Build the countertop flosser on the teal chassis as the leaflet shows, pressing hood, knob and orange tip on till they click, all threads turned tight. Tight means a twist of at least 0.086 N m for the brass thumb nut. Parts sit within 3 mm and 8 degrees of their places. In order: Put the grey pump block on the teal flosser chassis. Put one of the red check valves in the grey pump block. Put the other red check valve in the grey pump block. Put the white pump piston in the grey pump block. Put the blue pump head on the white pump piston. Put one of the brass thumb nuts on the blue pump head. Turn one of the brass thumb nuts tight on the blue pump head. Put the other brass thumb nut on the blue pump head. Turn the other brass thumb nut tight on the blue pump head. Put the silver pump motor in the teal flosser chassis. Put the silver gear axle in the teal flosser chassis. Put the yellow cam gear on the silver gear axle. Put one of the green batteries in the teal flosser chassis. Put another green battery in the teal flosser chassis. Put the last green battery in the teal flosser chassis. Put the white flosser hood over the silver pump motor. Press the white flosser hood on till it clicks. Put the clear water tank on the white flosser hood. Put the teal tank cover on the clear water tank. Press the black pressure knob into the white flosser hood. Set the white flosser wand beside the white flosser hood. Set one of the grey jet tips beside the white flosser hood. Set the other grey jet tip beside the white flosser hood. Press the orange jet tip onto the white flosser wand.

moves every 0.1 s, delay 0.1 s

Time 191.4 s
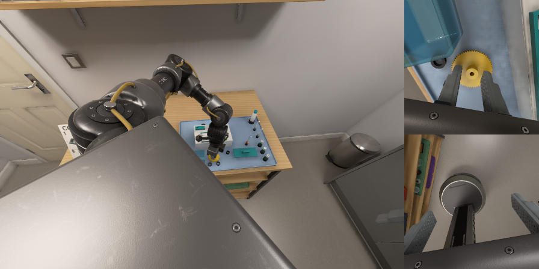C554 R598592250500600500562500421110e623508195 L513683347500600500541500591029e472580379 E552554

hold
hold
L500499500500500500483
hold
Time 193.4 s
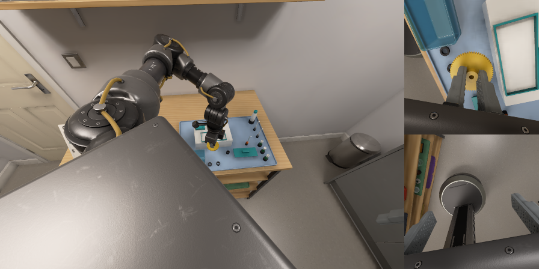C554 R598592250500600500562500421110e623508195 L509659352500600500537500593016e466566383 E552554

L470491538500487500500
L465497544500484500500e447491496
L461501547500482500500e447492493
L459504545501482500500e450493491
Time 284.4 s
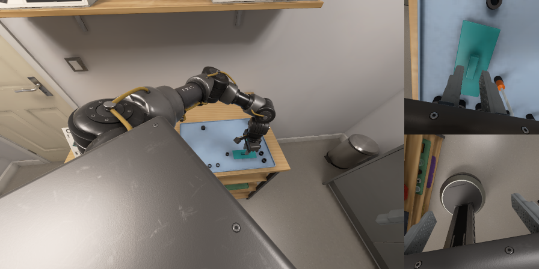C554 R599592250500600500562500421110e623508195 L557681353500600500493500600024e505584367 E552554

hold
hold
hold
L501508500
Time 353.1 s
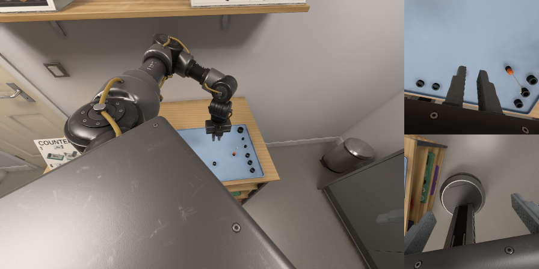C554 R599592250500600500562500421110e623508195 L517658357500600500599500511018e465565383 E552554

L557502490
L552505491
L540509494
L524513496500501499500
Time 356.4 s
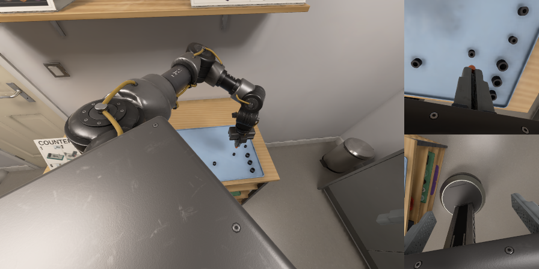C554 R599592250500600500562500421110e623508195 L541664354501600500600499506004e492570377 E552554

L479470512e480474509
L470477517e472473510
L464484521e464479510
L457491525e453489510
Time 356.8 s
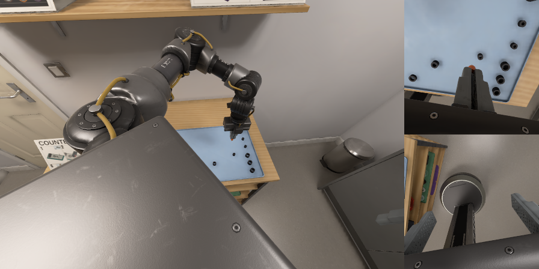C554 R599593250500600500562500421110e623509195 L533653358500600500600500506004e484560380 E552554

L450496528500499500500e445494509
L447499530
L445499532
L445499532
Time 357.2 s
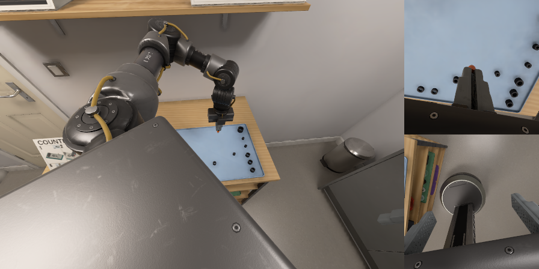C554 R599591250500600500562500421110e623508195 L515650369500600500600500507004e465555384 E552554

L445500532500499500500
L445500531
L445500531e446496489
L445500531e450497486
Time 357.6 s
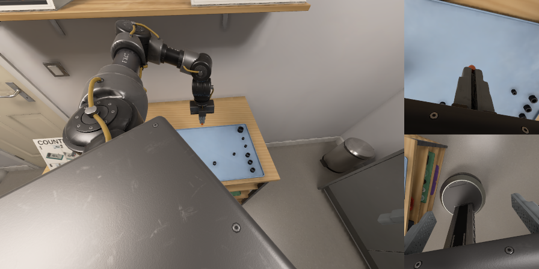C554 R599591250500600500562500421110e623508195 L494650381501600500600499507004e441556382 E552554

L445500531
L444500528500499501500
L443498526
L443497523
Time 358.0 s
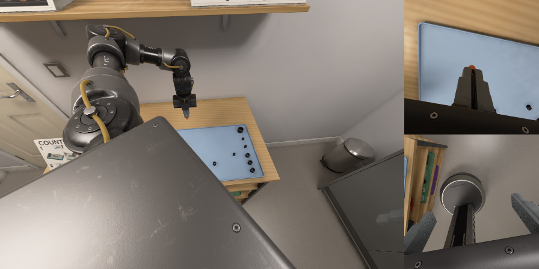C554 R599592250500600500562500421110e623508195 L473651392500600500600500508004e423556376 E552554

L443497521
L443496517501499500500
L444496515
L446495511
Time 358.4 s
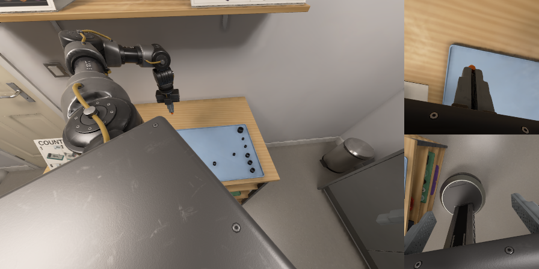C554 R599592250500600500562500421110e623508195 L452650400500600500600500509004e408557368 E552554

L447495508
L448494504500499501500
L449493500
L451492496
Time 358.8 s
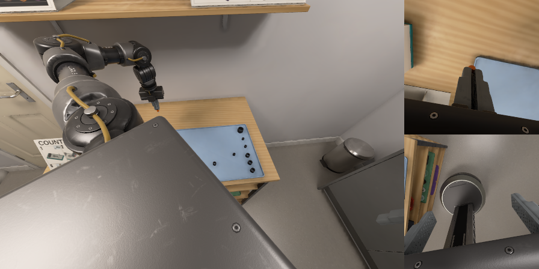C554 R599592250500600500562500421110e623508195 L432648403500600500600500509004e397557360 E552554

L451492493e476491477
L452491489500499500500e478482476
L453490485e479474475
L453488480e478474471
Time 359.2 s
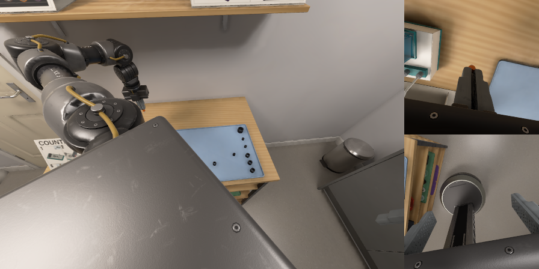C554 R599593250500600500562500421110e623509195 L413645400500600500599500510004e388555351 E552554

L452487475
L450485472
L448485469500499500500
L447486468e480485460
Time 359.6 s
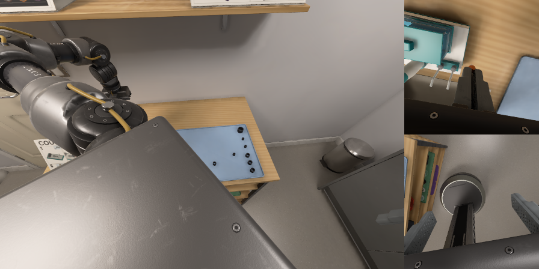C554 R599592250500600500562500421110e623508195 L395640391500600500599500510004e380546339 E552554

L448487468e483487462
L451491470e486491466
L457495474e490493473
L470503482e494499484
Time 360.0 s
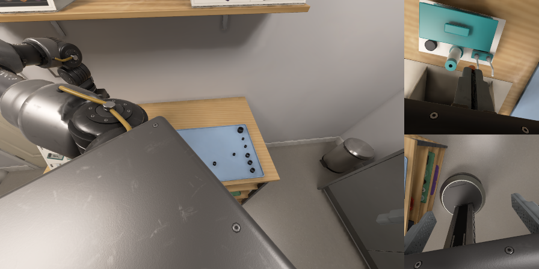C554 R599592250500600500562500421110e623508195 L376635379500600500599500511004e373541325 E552554

L484508490
hold
hold
hold
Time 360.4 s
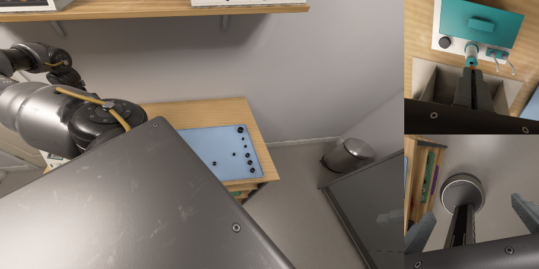C554 R599592250500600500562500421110e623508195 L369637376500600500599500511004e372541320 E552554

L500500500
hold
hold
L500503500500499500500
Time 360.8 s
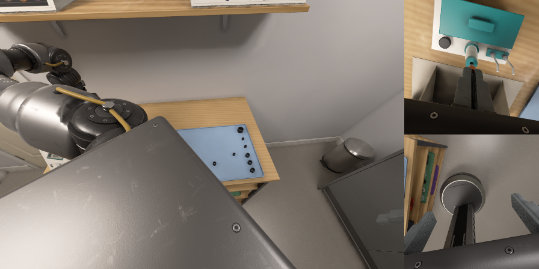C554 R599592250500600500562500421110e623508195 L369637376500600500599500511004e371541321 E552554

L500506500
L500508500
L500508500
L500508499
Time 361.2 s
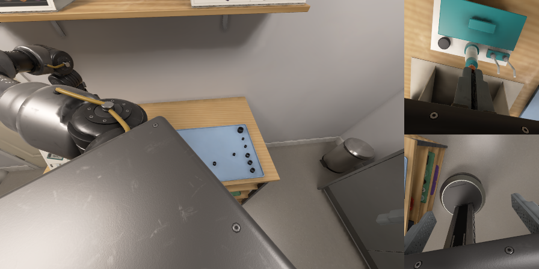C554 R599592250500600500562500421110e623508195 L369640376500600500599500512004e371542321 E552554

L500508499
L500507500
hold
hold
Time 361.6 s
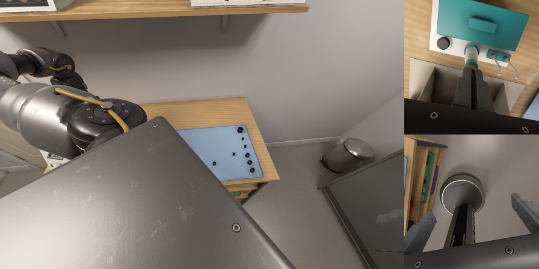C554 R599592250500600500562500421110e623508196 L369641376500600500599500512004e371543322 E552554

L499507501
L499510500
L499513500
L499512501
L500512501
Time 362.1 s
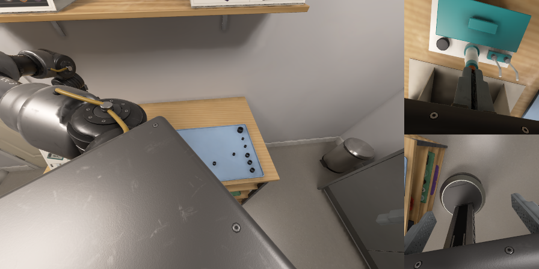C554 R598592250500600500562500421110e623508196 L369642376500600501599500512004e371544322 E552554

L499511501
L499507501
L498502501
L499499501
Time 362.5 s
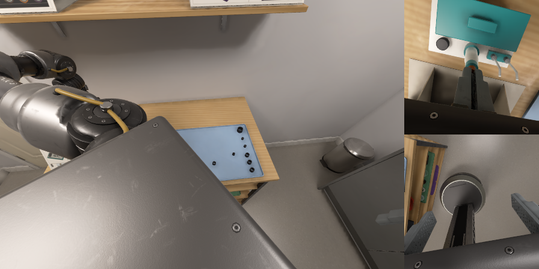C554 R598593250500600500562500421110e622508196 L369642376499600501599500512004e371544323 E552554

L499496501
L500496500
hold
hold
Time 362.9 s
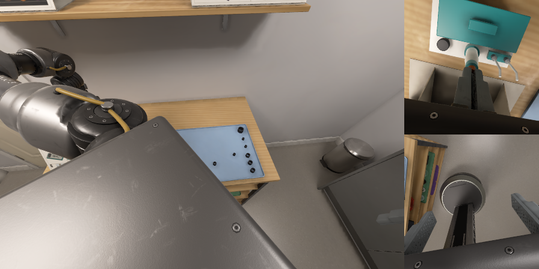C554 R599592250500600500562500421110e623508195 L369642376500600500599500512004e372542321 E552554

hold
hold
hold
hold
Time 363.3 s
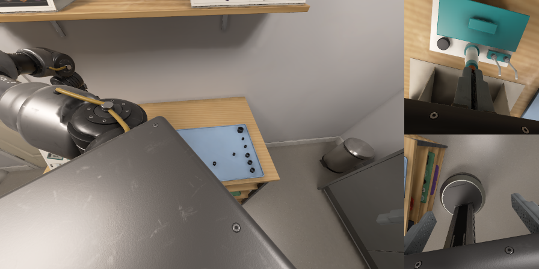C554 R599592250500600500562500421110e623508195 L369641376500600500599500512004e372542322 E552554

hold
L501502499
L500504500500500500536
L500504500
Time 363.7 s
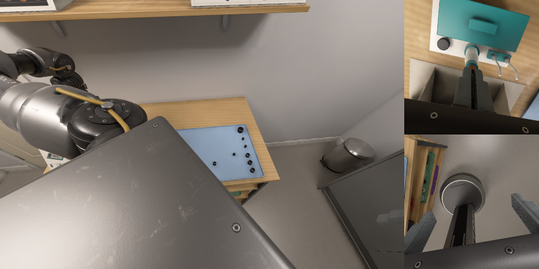C554 R599592250500600500562500421110e623508195 L369642376500600500599500512004e371543322 E552554

hold
hold
hold
hold
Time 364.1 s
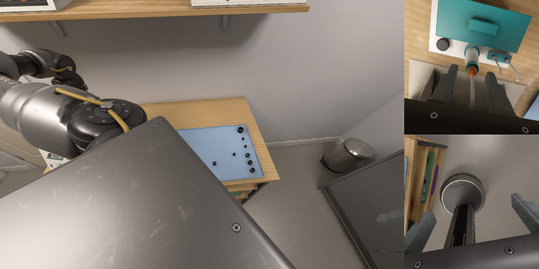C554 R599592250500600500562500421110e623508195 L369643376500600500599500512040e372543322 E552554

L500500498
L501500490
L503500480e493502480
L507499472e491500472
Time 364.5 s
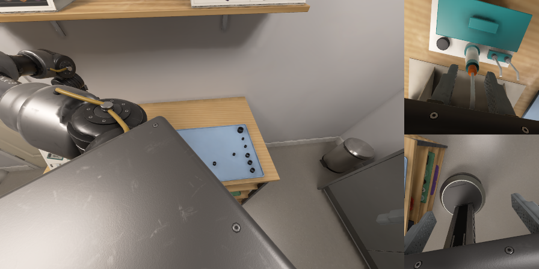C554 R599592250500600500562500421110e623508195 L369643375500600500599500512040e371543321 E552554

L513499471
L527497478
L542496489500500500540
L554495499500500500540
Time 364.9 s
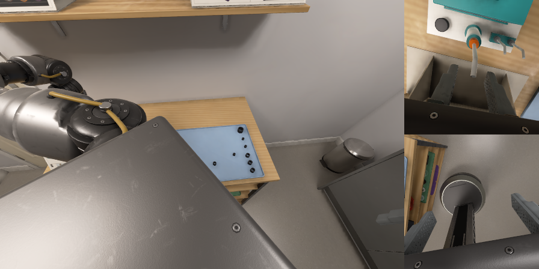C554 R599592250500600500562500421110e623508195 L374642365500600500599500512040e369543312 E552554

L559496505499500500540e505503520
L560496507499500499540e507506526
L561496507500500499538e509507530
L561495507e514503537
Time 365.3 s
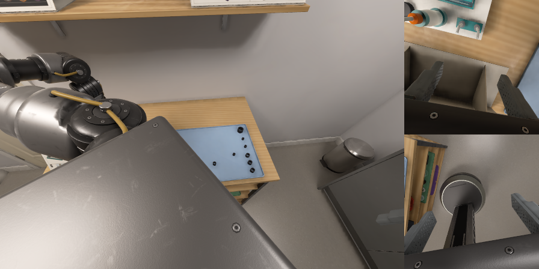C554 R599592250500600500562500421110e623508195 L395640365500600500599500512087e370543317 E552554

L560495507e519495543
L558495507
L554496506
L541497505e519502532
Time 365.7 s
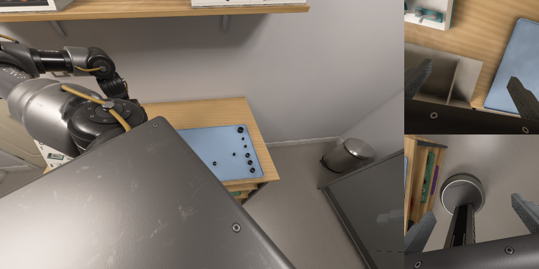C554 R599592250500600500562500421110e623508195 L418639368500600501599500512110e377543333 E552554

L527498503e515497523
L513499501e510495513
hold
hold
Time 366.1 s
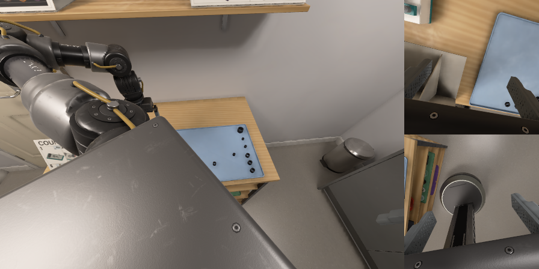C554 R599592250500600500562500421110e623508195 L430638369500600500599500512110e382542342 E552554

hold
hold
hold
hold
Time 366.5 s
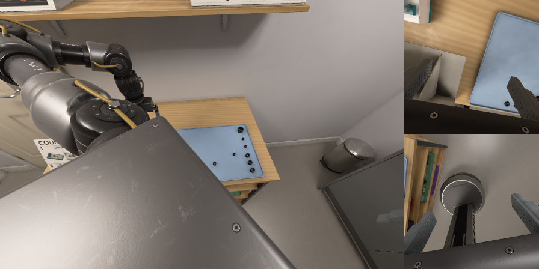C554 R599592250500600500562500421110e623508195 L430638369500600500599500512110e382542342 E552554

hold
hold
hold
hold
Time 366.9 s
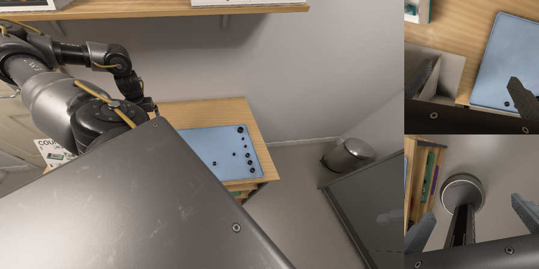C554 R599592250500600500562500421110e623508195 L430638369500600500599500512110e382542342 E552554

hold
hold
hold
hold
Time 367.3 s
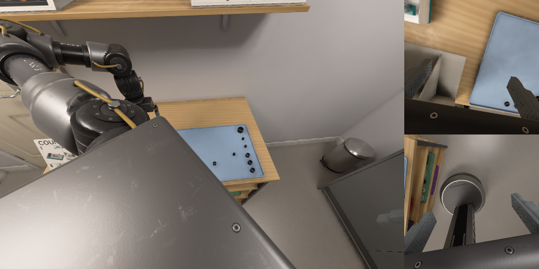C554 R599592250500600500562500421110e623508195 L430638369500600500599500512110e382542342 E552554

done
